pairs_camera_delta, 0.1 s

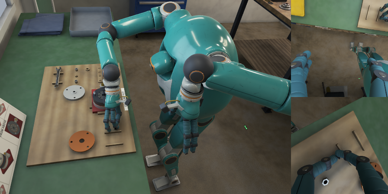R -134 127 992, 3 97 26, -32 25 -91, 10, tips 0 -13 140, 12 -2 143, -12 31 147. L 108 100 710, -8 72 69, -28 -68 68, 126, tips 0 75 145, 12 -74 147, -12 -74 147. Base. Camera 822, 7 -72 -69

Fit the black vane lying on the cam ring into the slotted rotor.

R: position x=-1 y=-3 z=-1 grip=-10 thumb thumb_x=+0 thumb_y=+3 thumb_z=-2 index index_x=+0 index_y=-4 index_z=-2 middle middle_x=+0 middle_y=+0 middle_z=+0 | L: position x=+0 y=+0 z=+0 | base forward=+0 left=+0 turn_left=+0.0
